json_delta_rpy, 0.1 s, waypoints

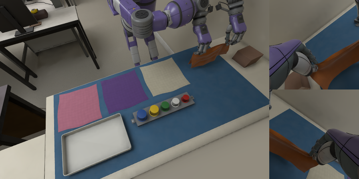R 476 138 163, -1 0 -100, 100 -5 -1, 0, tips 13 53 119, 22 55 125, 4 59 124, -13 55 122. L 484 316 163, 0 0 -100, -100 4 0, 0, tips 16 -47 122, 20 -60 126, 4 -60 123, -13 -56 122. Base. Camera 892 -359 674, -53 12 -84, 35 93 -9

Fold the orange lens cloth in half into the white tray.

{"right": {"position": {"x": 2.1, "y": -28.9, "z": 1.4}, "rotation": {"roll": 0.0, "pitch": -0.5, "yaw": 0.0}, "grip": 0.01, "thumb": {"thumb_x": 4.0, "thumb_y": 6.4, "thumb_z": -3.1}, "index": {"index_x": -1.2, "index_y": -8.6, "index_z": -3.3}, "middle": {"middle_x": 0.4, "middle_y": -2.3, "middle_z": -1.2}, "ring": {"ring_x": 0.0, "ring_y": -0.1, "ring_z": 0.0}}, "left": {"position": {"x": 2.5, "y": -28.8, "z": 1.3}, "thumb": {"thumb_x": 1.8, "thumb_y": -12.2, "thumb_z": -5.3}, "index": {"index_x": 0.3, "index_y": 12.9, "index_z": -4.3}, "middle": {"middle_x": 0.2, "middle_y": 1.6, "middle_z": -1.0}, "ring": {"ring_x": 0.0, "ring_y": -0.9, "ring_z": 0.0}}, "base": {"forward": 0.1, "left": -0.1, "turn_left": 0.0}}
